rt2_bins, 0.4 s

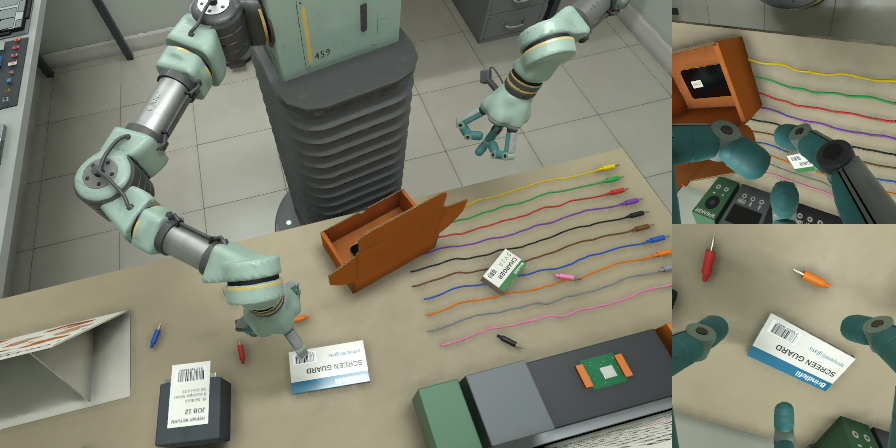R 538 -324 142, 0 0 -100, 25 97 0, 93, tips 0 -54 147, 47 27 146, -48 28 146. L 382 186 205, 2 -31 -95, -41 87 -29, 9, tips 0 0 147, 17 -10 108, -17 -9 109. Base. Camera 814 -277 944, -47 14 -87, 40 91 -7

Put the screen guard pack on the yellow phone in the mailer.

0 151 135 100 128 128 126 52 128 119 128 135 132 128 121 132 128 128 128 128 128 128 128 238 128 128 128 128 128 128 128 128 128 128 128 128
